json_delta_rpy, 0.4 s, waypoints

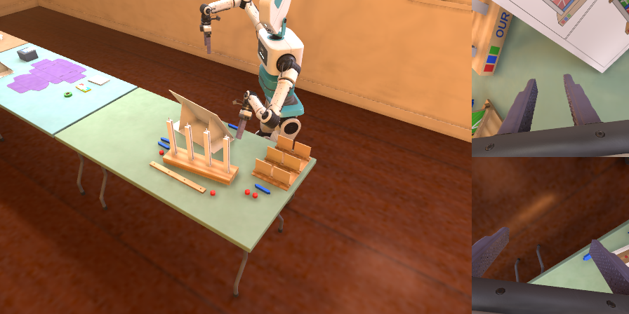R 429 -401 364, 0 0 -100, 0 100 0, 128. L 345 265 68, 38 48 -79, 2 -86 -51, 42. Base. Camera 694 1839 1334, -15 -73 -66, -98 20 1

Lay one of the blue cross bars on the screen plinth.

{"right": {"position": {"x": -0.1, "y": 0.0, "z": -0.1}}, "left": {"position": {"x": -3.7, "y": -104.2, "z": 1.0}, "rotation": {"roll": -14.8, "pitch": 18.4, "yaw": -24.4}}, "base": {"forward": -0.1, "left": 0.0, "turn_left": 0.0}}
